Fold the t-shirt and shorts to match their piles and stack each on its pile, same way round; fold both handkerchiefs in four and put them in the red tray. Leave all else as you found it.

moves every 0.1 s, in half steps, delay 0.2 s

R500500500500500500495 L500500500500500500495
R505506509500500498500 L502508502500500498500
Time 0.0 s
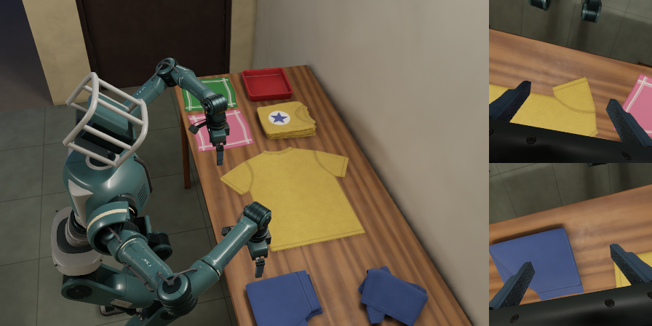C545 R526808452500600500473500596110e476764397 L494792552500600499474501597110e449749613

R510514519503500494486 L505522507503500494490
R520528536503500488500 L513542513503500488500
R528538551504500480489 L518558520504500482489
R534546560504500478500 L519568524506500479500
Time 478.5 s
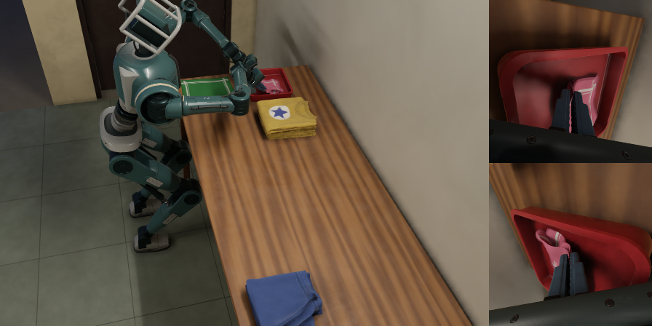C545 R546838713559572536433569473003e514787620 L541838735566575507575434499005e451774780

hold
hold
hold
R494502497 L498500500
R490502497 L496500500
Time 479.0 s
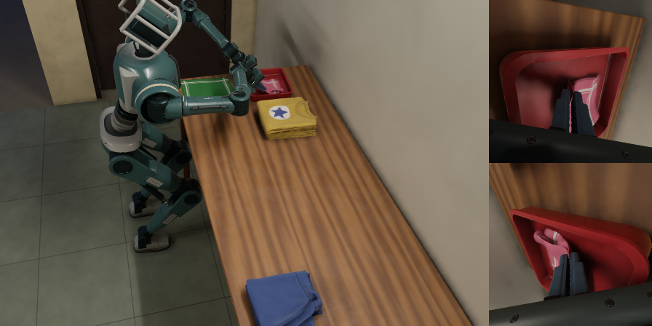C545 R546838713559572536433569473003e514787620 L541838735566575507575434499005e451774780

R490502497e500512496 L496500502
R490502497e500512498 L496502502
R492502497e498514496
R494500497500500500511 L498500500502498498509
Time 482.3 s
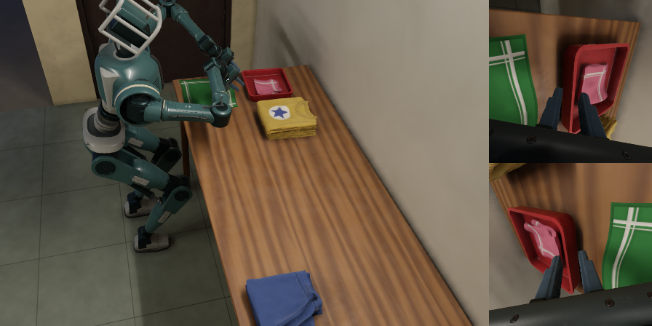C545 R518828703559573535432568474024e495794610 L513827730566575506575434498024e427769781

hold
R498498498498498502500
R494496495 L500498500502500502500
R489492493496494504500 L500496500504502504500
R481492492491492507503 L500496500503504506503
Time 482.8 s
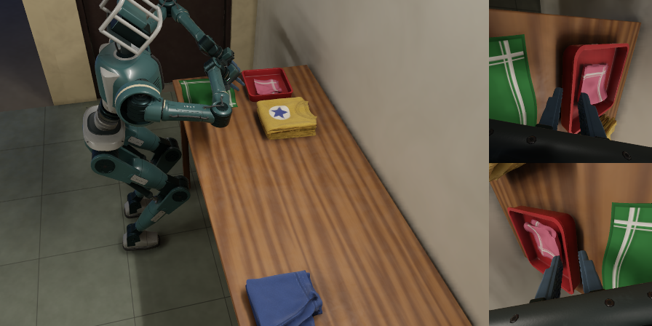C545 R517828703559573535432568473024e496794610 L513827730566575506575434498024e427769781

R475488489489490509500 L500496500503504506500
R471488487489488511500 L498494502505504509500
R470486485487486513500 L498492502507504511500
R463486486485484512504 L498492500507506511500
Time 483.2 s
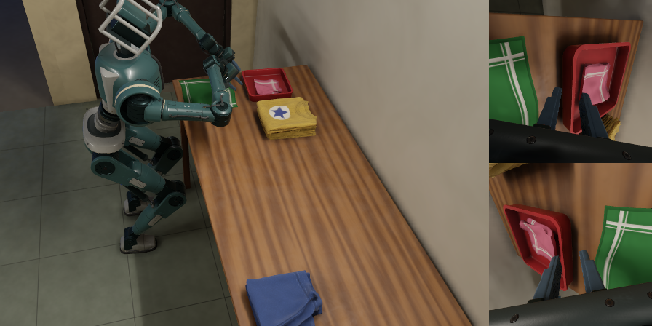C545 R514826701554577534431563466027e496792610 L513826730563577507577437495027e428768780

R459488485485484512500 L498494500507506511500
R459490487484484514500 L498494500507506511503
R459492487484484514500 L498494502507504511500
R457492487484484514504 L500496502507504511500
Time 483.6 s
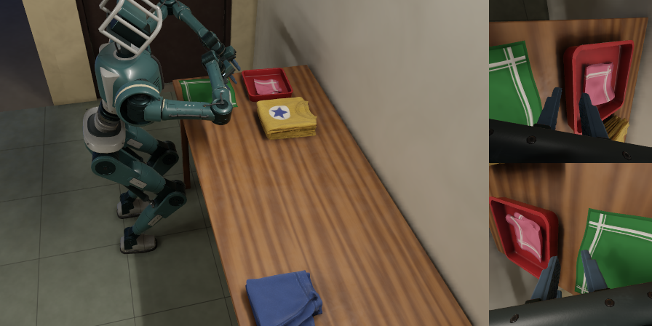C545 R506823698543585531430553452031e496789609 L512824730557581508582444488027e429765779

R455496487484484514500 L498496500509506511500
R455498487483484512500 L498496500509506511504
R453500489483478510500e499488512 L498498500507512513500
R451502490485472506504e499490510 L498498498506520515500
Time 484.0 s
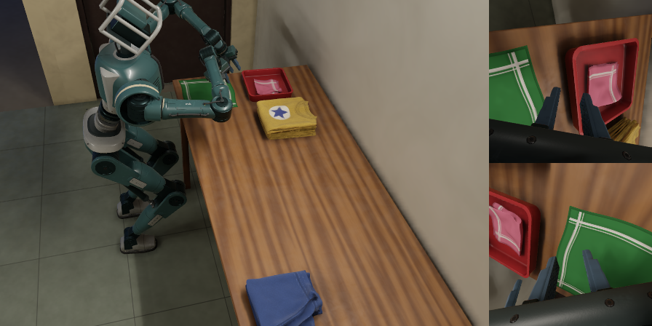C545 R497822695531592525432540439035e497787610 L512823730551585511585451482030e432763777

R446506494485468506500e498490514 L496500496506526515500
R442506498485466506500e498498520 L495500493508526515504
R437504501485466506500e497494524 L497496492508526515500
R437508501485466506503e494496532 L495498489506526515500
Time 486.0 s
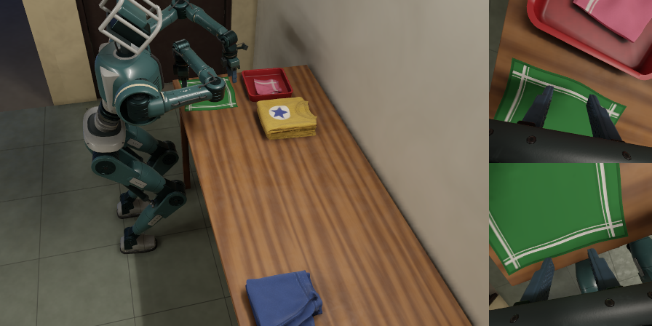C545 R452832701502600501510501401049e489784637 L507830719508600500538497407049e445764766

R495512511498494502500 L497520490499516506500
R497510508498494502500 L499514492500514504500
R497506506 L498508496500510504500
R498504502500498500500 L498506498
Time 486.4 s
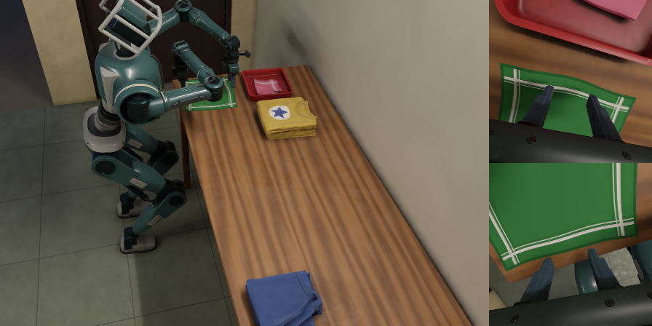C545 R450835704500600500516500401049e487785640 L507835716502600500522499402049e449767764

R500502502
hold
hold
L500500500500502500500
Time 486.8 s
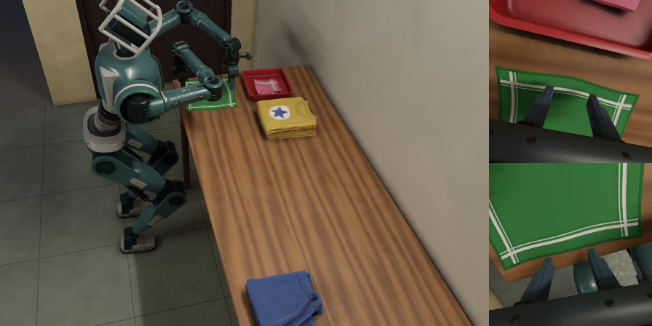C545 R449836704500600500518500402049e487786641 L506836715500600500519500402049e449767763

hold
hold
R504504500 L498504498
R508506501 L498508498
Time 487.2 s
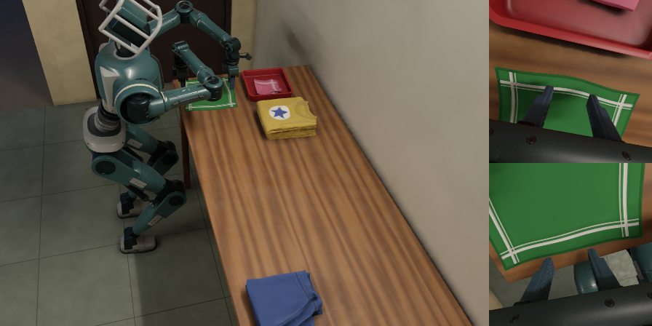C545 R449836705500600500518500402049e487786641 L506836715500600500518500402049e449767763

R512510503 L496512498
R511514505 L496514498
R511516505500502500500 L496514500
R510516503 L496516500
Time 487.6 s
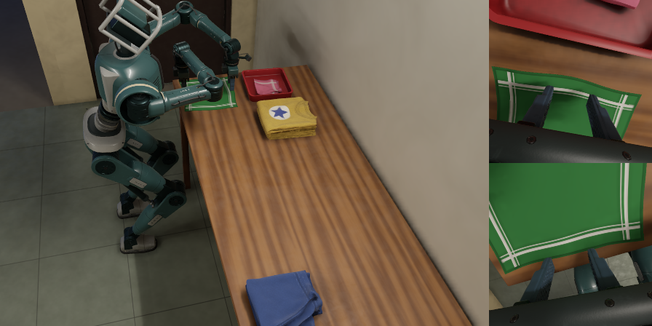C545 R451837705500600500518500402049e487787640 L506838715500600500518500402049e449768763

R508516501 L498516500500502500500
R504518500 L498516500
R502518502 L498516500
R502516502 L500516500
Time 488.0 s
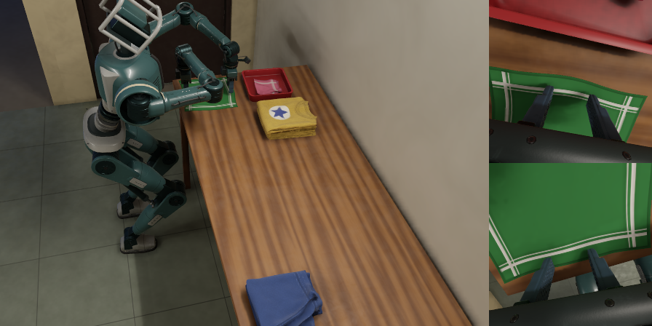C545 R453841706500600500517500401049e487788640 L505841715500600500517500402049e449769764

R500514500 L500514500
R500512500 L500510500
R500508500 L500508500
R500506500
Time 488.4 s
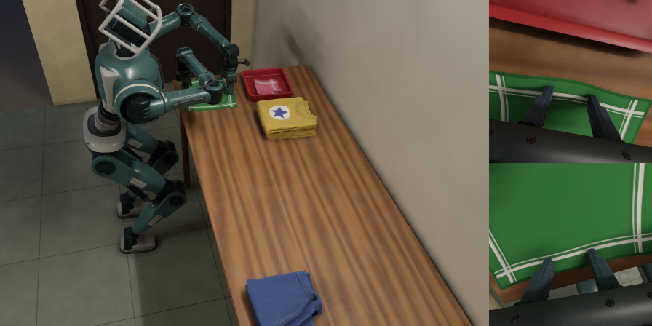C545 R453844706500600500517500402049e487790640 L505844715500600500517500401049e450771764

R500506500500500500500 L500504500
hold
hold
R500506500498500500494 L500504500502500500495
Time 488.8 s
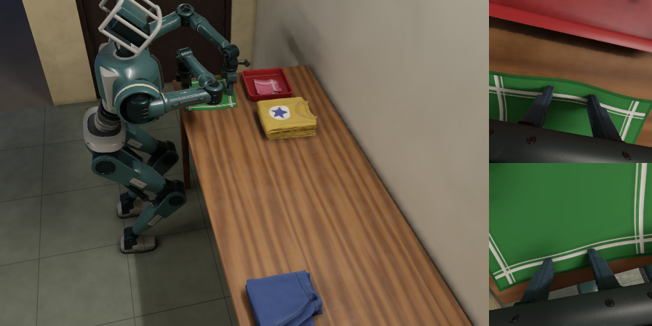C545 R453845706500600500517500402049e487790640 L505845715500600500517500401049e450771764

hold
hold
L500506502
R502506498498500500494 L500506502500500502493
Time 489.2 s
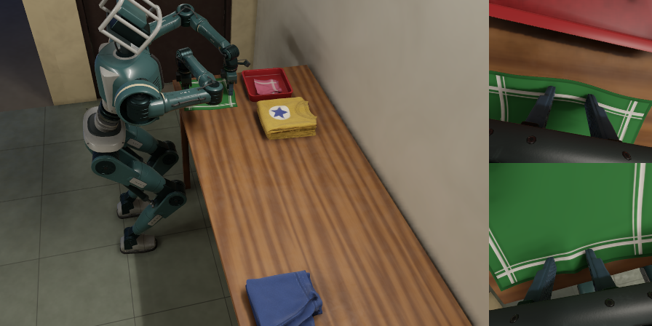C545 R453845706500600501517501401043e487790640 L505844714500600500517500401044e450771763

hold
hold
hold
R500506498498500500494 L500506502500500500494
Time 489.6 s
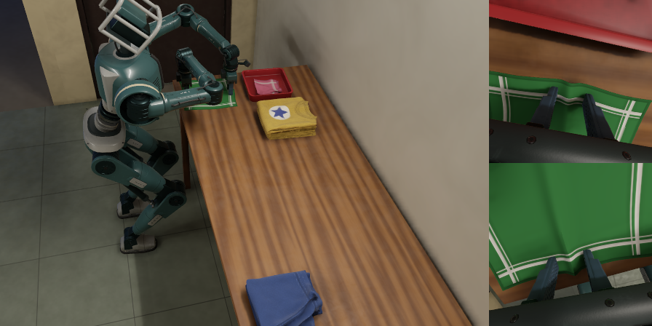C545 R453845706500600501517501402037e487790640 L505845714500600500517500401037e450771763

hold
hold
hold
R500506498498500500494 L500506502502500500494
hold
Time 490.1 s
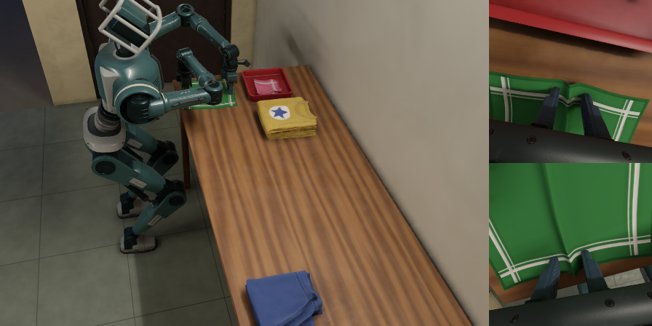C545 R453845706500600501517501402032e487790640 L505845714500600499517499401031e450771764

hold
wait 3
R500506498498500500492 L498506500500500502493
hold
hold
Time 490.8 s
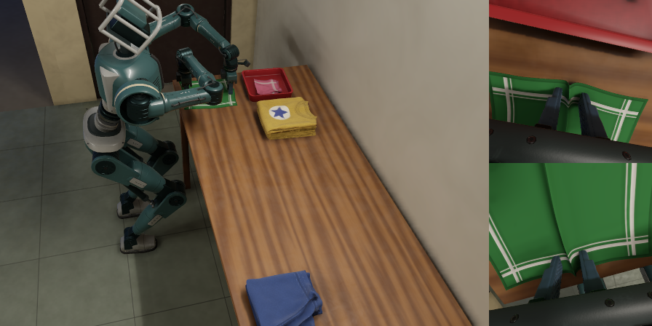C545 R453845706500600501517501401026e487790640 L505845715501600500517500401025e450771764

L500506502
R500506498498500500494 L500506502500500500494
hold
hold
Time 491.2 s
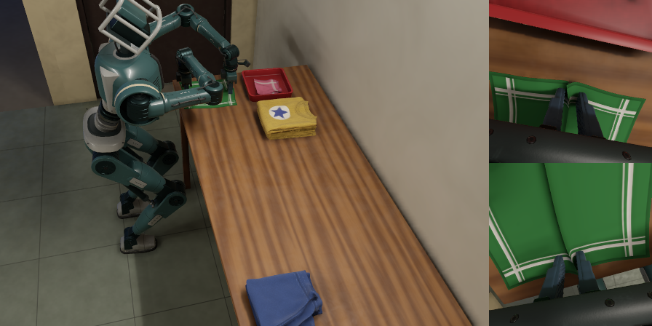C545 R453845706500600500517500401018e487790640 L505845714500600500517500401019e450771763

hold
R500506498500500500494 L500506502502500502494
R500506498500500500494 L500506502502500502494
hold
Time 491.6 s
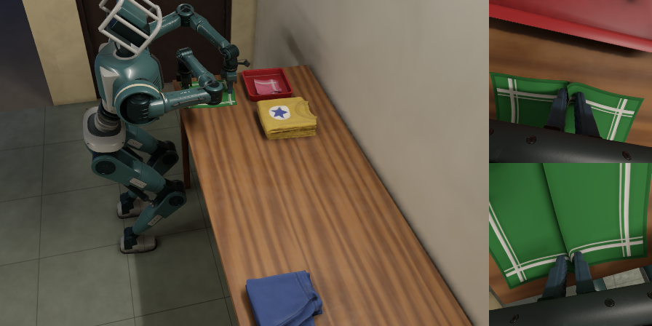C545 R453845706500600500517500401008e487790640 L505845715501600500517500401009e450771764

R500506500498500500495 L498506500500500500495
hold
hold
hold
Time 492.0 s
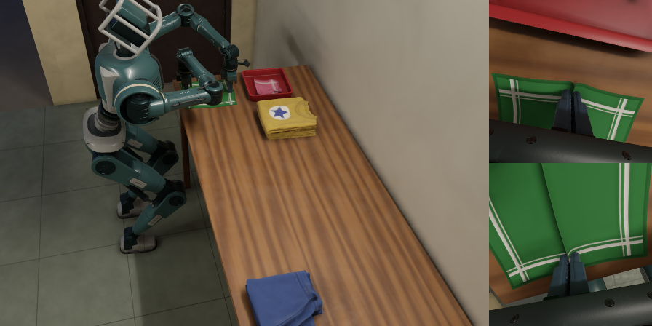C545 R453845706500600500517500401002e487790639 L505845715501600500517500401002e450771763

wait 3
R500500500 L500500500
R500494500 L500494500
R500480498 L500480500
R500468498 L500468498
R500460496 L500458496
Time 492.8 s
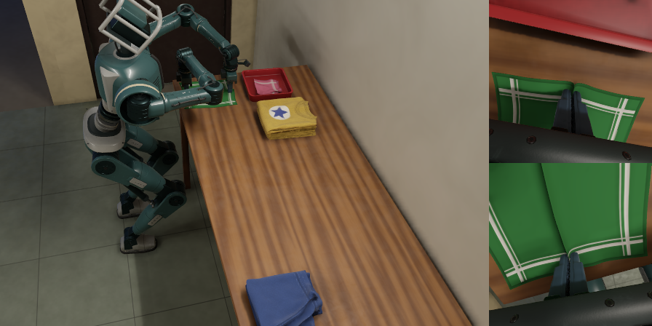C545 R453844706500600500517500401002e487790640 L505844715500600500517500401002e450771763

R500454496 L500454496
R501452494 L501452494498500500500
R501450492498500500500 L503450492
R506450485496500500500 L506450485496500500500e499474490
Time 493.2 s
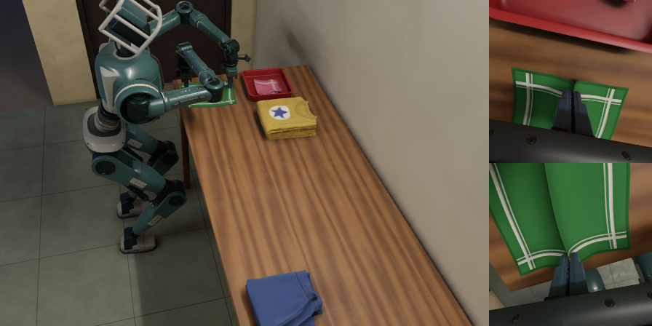C545 R453836705500600500517500401002e488785639 L505836714500600500517500401002e449768763

R507448477494500499500e506450487 L509446477496500500500
R510448469494500499500e506434479 L510450469494500499500
R510452465494500499500e505430474 L510452465494500499500
R510464463492500499500e505450472 L510464463494500499500
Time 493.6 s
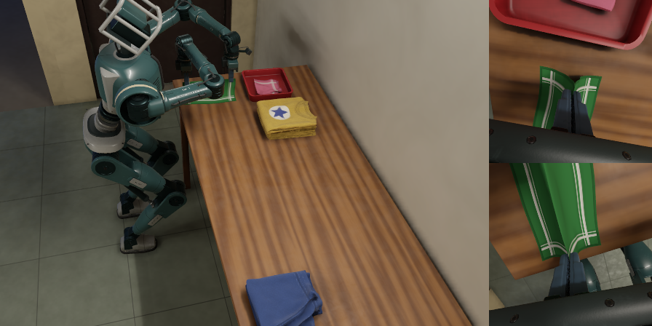C545 R454825702500600498517498402002e488778638 L506825711501600498517498401002e449762762

R512472461492500499500 L512472461492500499500
R513480457488500499500e502470478 L515480459488498499500
R515486455482500498500e498458480 L515486455484498496500
R515488451480498496500e494452481 L515490451480500496500
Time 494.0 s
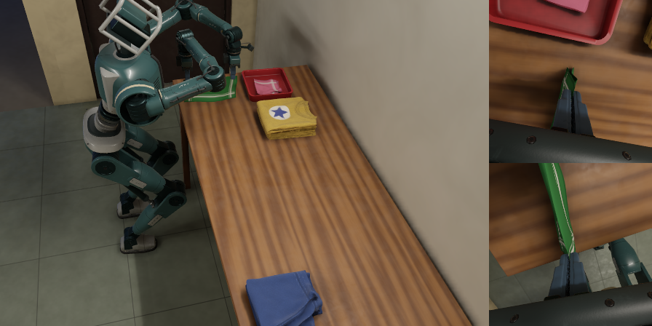C545 R456817694501600493517493402002e490767632 L508817703501600493517493402002e451759758

R516490447480498496500e494454477 L516492449480500496500
R518490444480500496500e493454475 L516492445480498496500
R518492444480500496500e491456475 L518492448480498496500
R516494445480500498500e494468477 L518494450480500496500
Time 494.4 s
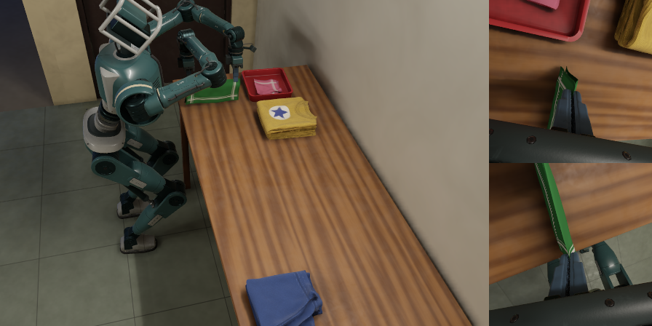C545 R460814684504598481518480404002e489758627 L511814693503598480517480404002e453761755

R516494447480500498500e492470483 L516496449480500496500
R515496451480498496500e487464487 L515498451480498496500
R515498453478498496500e483462492 L515500455478498496500
R513500455478500496500e480462496 L515500457478498496500
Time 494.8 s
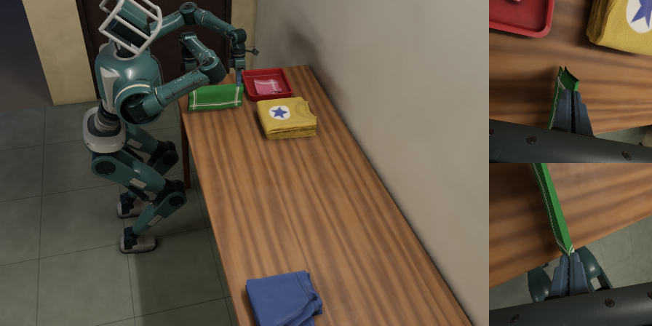C545 R463813672506594467517466407002e488750622 L515813682506594467517466407002e456763752

R513500457478500496500e478464500 L513502459478498496500
R513502459478498496500e479468504 L510502461478500496500
R512502463480498496500e485480504 L510504465480500496500
R510504467482500496500e489486507 L510504469482498496500
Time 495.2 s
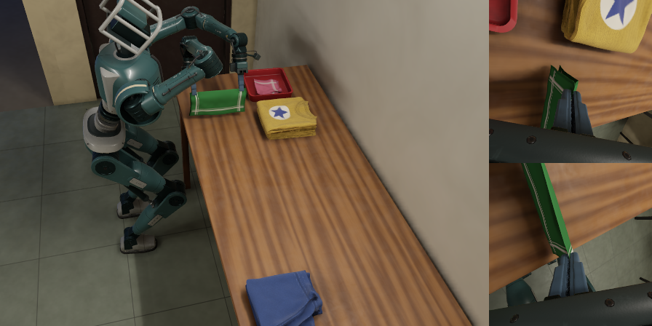C545 R466813662509588453517452414002e484742621 L518813673509588453518452414002e458768751

R509504471484500496500e489488507 L509506473484498496500
R507504477486500496500e489486509 L506504479486500496500
R506502483488500499500e489488509 L506504483488500497500
R503502488492500499500e491492507 L503502488492500497500
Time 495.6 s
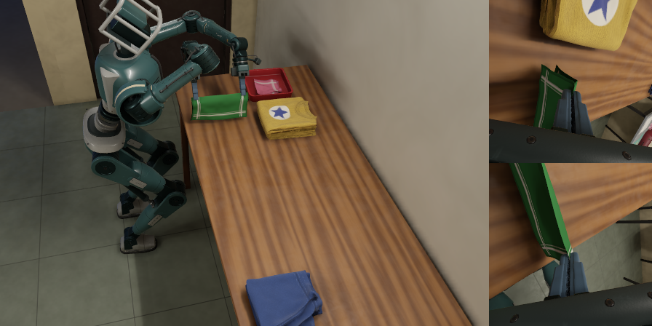C545 R468814655512581442516441421002e481739622 L520813666512581442517441421002e459773751

R501502494 L503502494
L500500498498500500500
R502500498498500500500 L500500498
hold
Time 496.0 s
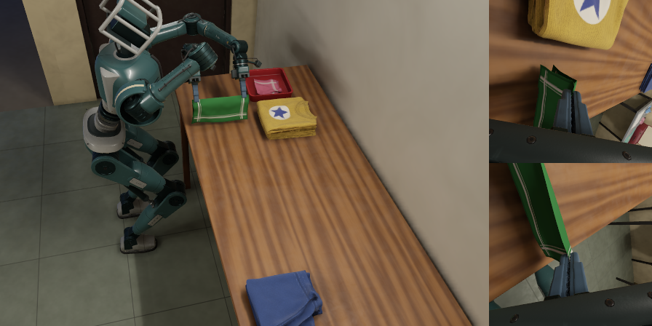C545 R469814652513577437516436425002e479737623 L521814663513577438516436425002e459775751

R500500500
hold
hold
hold
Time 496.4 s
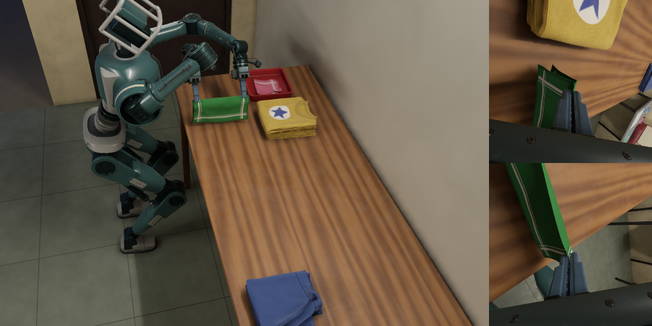C545 R469814652513576437516435425002e479737623 L521814663513577437516436425002e459775751

hold
hold
hold
hold
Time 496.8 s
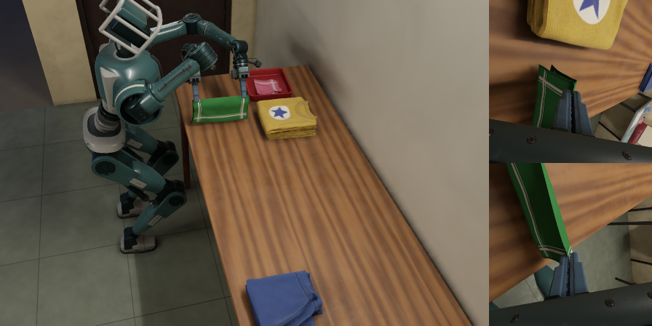C545 R469814652513576437516435425002e479737623 L521814663513577437516436425002e459775751

hold
hold
hold
R500504500498500500500 L500504502498500500500
R500508502496500498500 L500510502494500499500
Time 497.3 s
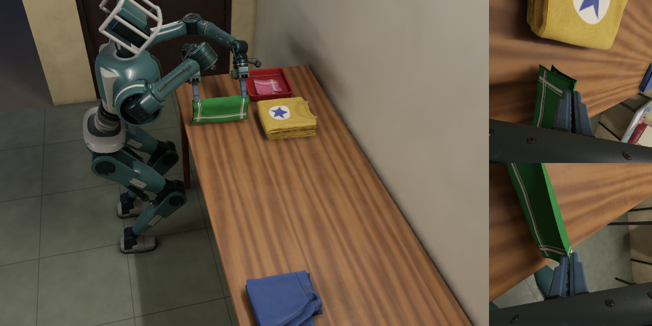C545 R469814652513576437516436425002e479737623 L521814663513577437516436425002e459775751

R499516506492500497500 L500516504490500499500
R497520508488500497500 L497520508488500497500
R497524512490500499500 L496522514
R496524516 L496524516494500499500
